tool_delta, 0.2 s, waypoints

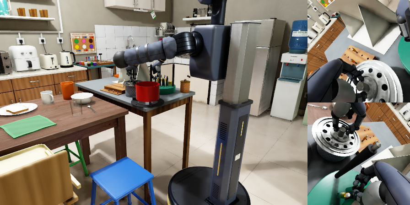R 16 328 1593, 13 99 -4, -94 14 31, 4, tips 15 39 122, 23 59 124, 5 56 123, -10 41 57, -21 41 52. L -150 324 1511, -3 100 0, 44 1 -90, 21, tips 15 -29 125, 24 -66 126, 6 -64 125, -10 -42 56, -22 -42 51. Base. Camera 1248, 0 32 95, 100 0 0

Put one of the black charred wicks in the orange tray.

R500501499500500499496t501510496i499495499m500499499r500500499l500501499 L500500485500500500514t500507500i500494500m500492500r500502505l500502504 B500500499
